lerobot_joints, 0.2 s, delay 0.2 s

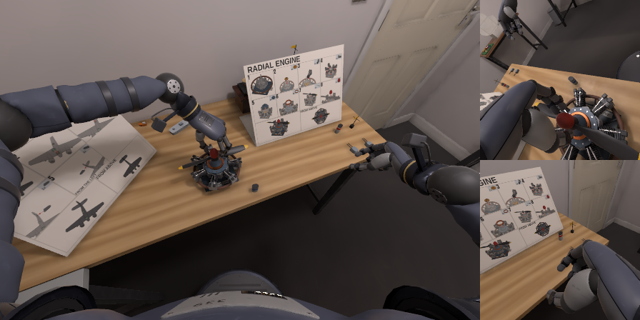R joints -27 58 19 134 39 -55 82, 448 -331 171, 35 51 -79, 82 -58 0, 21, tips 15 22 124, 15 72 125, 7 43 74, -10 40 66, -21 39 60. L joints 86 35 -101 86 122 -59 -69, 511 84 132, 0 1 -100, 28 96 1, 34, tips 16 -22 124, 24 -71 126, 6 -71 125, -10 -40 64, -22 -40 57. Torso joints 745. Base. Head 0 54. Camera 123 0 626, 58 0 -81, 0 -100 0
{"right_j1.pos": -27.4, "right_j2.pos": 58.3, "right_j3.pos": 19.0, "right_j4.pos": 133.9, "right_j5.pos": 38.8, "right_j6.pos": -54.8, "right_j7.pos": 82.0, "right_grip.pos": 22, "right_thumb_x.pos": 15.5, "right_thumb_y.pos": 21.6, "right_thumb_z.pos": 124.4, "right_index_x.pos": 15.1, "right_index_y.pos": 72.2, "right_index_z.pos": 125.5, "right_middle_x.pos": 6.6, "right_middle_y.pos": 43.4, "right_middle_z.pos": 74.0, "right_ring_x.pos": -9.9, "right_ring_y.pos": 40.4, "right_ring_z.pos": 65.7, "right_little_x.pos": -21.5, "right_little_y.pos": 39.3, "right_little_z.pos": 59.6, "left_j1.pos": 86.1, "left_j2.pos": 35.2, "left_j3.pos": -101.2, "left_j4.pos": 85.8, "left_j5.pos": 122.2, "left_j6.pos": -58.8, "left_j7.pos": -68.6, "left_grip.pos": 35, "left_thumb_x.pos": 15.6, "left_thumb_y.pos": -22.4, "left_thumb_z.pos": 124.3, "left_index_x.pos": 23.7, "left_index_y.pos": -71.2, "left_index_z.pos": 125.7, "left_middle_x.pos": 6.2, "left_middle_y.pos": -70.8, "left_middle_z.pos": 125.0, "left_ring_x.pos": -9.8, "left_ring_y.pos": -40.4, "left_ring_z.pos": 63.5, "left_little_x.pos": -21.9, "left_little_y.pos": -39.9, "left_little_z.pos": 57.4, "t1.pos": 744.9, "forward.pos": 0.0, "left.pos": 0.0, "turn_left.pos": 0.0, "pan.pos": 0.0, "tilt.pos": 54.5}

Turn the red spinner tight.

{"right_j1.pos": -27.4, "right_j2.pos": 58.3, "right_j3.pos": 19.0, "right_j4.pos": 134.0, "right_j5.pos": 38.8, "right_j6.pos": -54.8, "right_j7.pos": 82.0, "right_grip.pos": 22, "right_thumb_x.pos": 15.6, "right_thumb_y.pos": 21.4, "right_thumb_z.pos": 124.4, "right_index_x.pos": 15.1, "right_index_y.pos": 72.1, "right_index_z.pos": 125.4, "right_middle_x.pos": 6.6, "right_middle_y.pos": 43.7, "right_middle_z.pos": 73.9, "right_ring_x.pos": -9.9, "right_ring_y.pos": 40.4, "right_ring_z.pos": 65.5, "right_little_x.pos": -20.8, "right_little_y.pos": 39.4, "right_little_z.pos": 59.1, "left_j1.pos": 96.6, "left_j2.pos": 40.4, "left_j3.pos": -116.3, "left_j4.pos": 102.0, "left_j5.pos": 103.1, "left_j6.pos": -31.9, "left_j7.pos": -20.2, "left_grip.pos": 35, "left_thumb_x.pos": 15.6, "left_thumb_y.pos": -22.2, "left_thumb_z.pos": 123.5, "left_index_x.pos": 23.7, "left_index_y.pos": -71.0, "left_index_z.pos": 125.8, "left_middle_x.pos": 6.2, "left_middle_y.pos": -70.9, "left_middle_z.pos": 125.0, "left_ring_x.pos": -9.8, "left_ring_y.pos": -40.4, "left_ring_z.pos": 65.5, "left_little_x.pos": -21.6, "left_little_y.pos": -40.0, "left_little_z.pos": 57.9, "t1.pos": 745.2, "forward.pos": 0.0, "left.pos": 0.0, "turn_left.pos": 0.0, "pan.pos": 0.1, "tilt.pos": 54.5}
